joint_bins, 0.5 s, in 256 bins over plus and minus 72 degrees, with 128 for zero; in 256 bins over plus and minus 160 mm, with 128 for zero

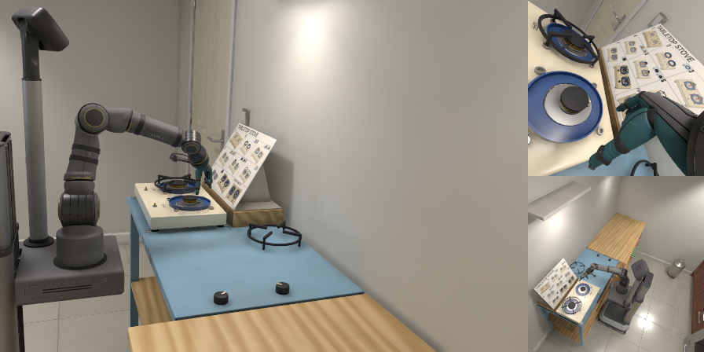R joints -85 19 -79 106 55 47 -65, 478 187 141, 4 1 -100, 70 71 3, 57, tips 13 -9 104, 13 85 105, 5 37 62. Torso joints 488. Base. Camera 44 -1400 605, 37 90 -24, 93 -37 7

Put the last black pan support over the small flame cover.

193 152 152 105 150 157 98 174 128 129 128 127 127 128 128 128 128 128 128 128 128
